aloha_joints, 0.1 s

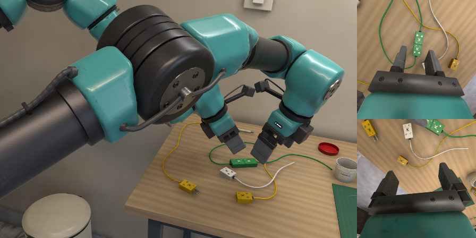R joints -11 64 47 -3 73 -89, 809 -105 131, -5 29 -96, 98 20 1, 94. L joints -11 57 91 -90 10 70, 816 24 72, 55 -22 -81, -38 -92 -1, 44. Camera 247 -541 537, 50 73 -46, 84 -54 6
[-0.200, 0.999, 1.582, -1.575, 0.176, 1.225, 0.46, -0.191, 1.116, 0.819, -0.049, 1.269, -1.555, 1.00]

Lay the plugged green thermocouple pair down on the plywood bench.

[-0.212, 0.923, 1.629, -1.380, 0.190, 1.036, 0.84, -0.191, 1.116, 0.819, -0.050, 1.268, -1.554, 1.00]
